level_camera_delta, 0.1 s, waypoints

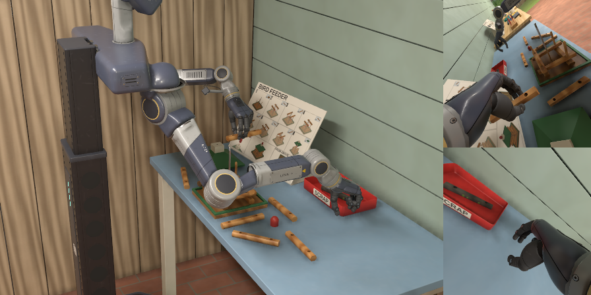R 400 941 1672, 9 99 5, 91 -10 41, 38, tips 15 20 124, 24 73 125, 6 73 125, -10 40 66, -22 39 59. L 74 865 2100, 5 100 -8, -55 10 83, 17, tips 16 -29 124, 24 -61 125, 7 -61 126, -10 -43 56, -22 -42 51. Base. Camera 1021, 0 40 92, 100 -1 0

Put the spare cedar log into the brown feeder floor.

R499501493500499500501t500500500i500500499m500500500r500500500l500500499 L500501501500501500485t502479493i498510497m499510496r500500500l501501501 B500500500
